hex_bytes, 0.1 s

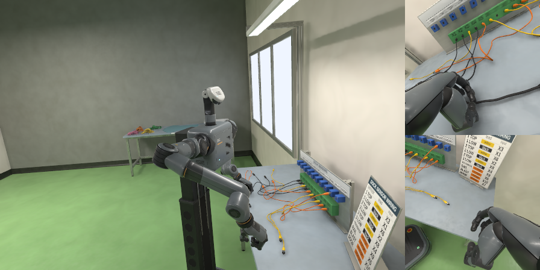R 139 655 894, -25 91 33, 94 31 -13, 12, tips 18 26 107, 26 66 109, 6 44 75, -13 40 67. L 254 843 1695, 0 99 -14, -98 -3 -20, 0, tips 18 -37 107, 24 -50 109, 6 -45 64, -14 -42 57. Base. Camera 849, -2 22 98, 100 9 0

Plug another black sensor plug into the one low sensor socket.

7F67F5804800800800DE98008008008008008008008008008008008008317EA80A7F77FE830FFF800800800800800800800800800800800800800800826
